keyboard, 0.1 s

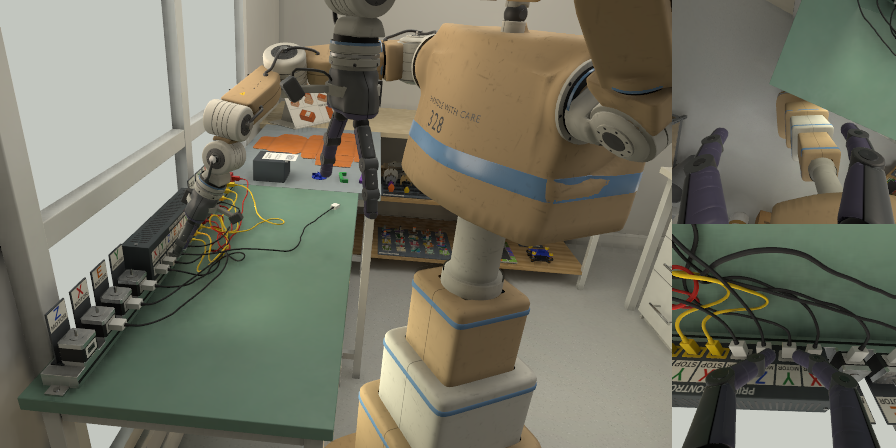R -307 505 944, -44 90 4, -8 0 -100, 19, tips 0 -18 146, 0 17 147. L 25 220 601, 0 100 0, -37 0 93, 126, tips 0 75 146, 0 -74 147. Base. Camera 583, 2 42 91, 100 -5 0

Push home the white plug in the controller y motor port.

R> a1 s1 x1 L> s1
